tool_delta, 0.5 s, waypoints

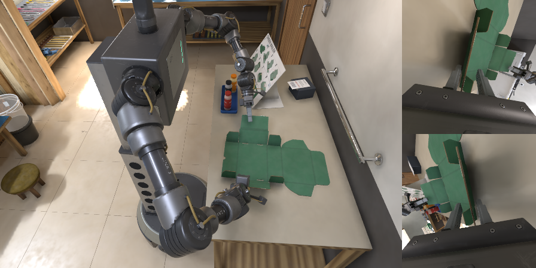R 145 944 570, 28 70 66, -11 71 -70, 34. L 213 944 957, 6 69 -72, -10 -71 -70, 35. Base. Camera 1821, -3 74 68, 100 5 0

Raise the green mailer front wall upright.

R415461500480510445496 L419515504523515508505 B500500500
